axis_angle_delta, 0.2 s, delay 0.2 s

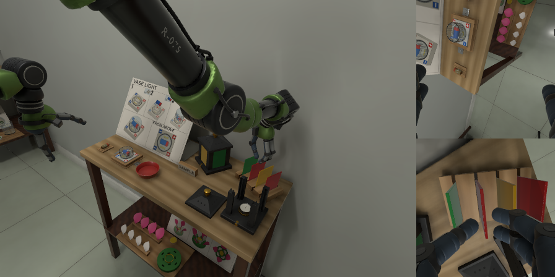R 663 -326 950, -5 -9 -99, -47 -87 11, 15, tips 0 -17 146, 12 16 147, -12 16 147. L 291 233 1028, 50 3 -86, -86 -6 -50, 126, tips 0 75 145, 12 -74 147, -12 -74 147. Camera -63 -474 1457, 76 39 -52, 48 -87 6

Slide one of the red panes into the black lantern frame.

right position: 0.1 0.0 -2.8; gripper: 0.4; thumb: 0.0 0.6 0.0; index: 0.0 -0.4 0.0; middle: 0.0 -0.5 0.0
left position: 0.0 0.0 0.0
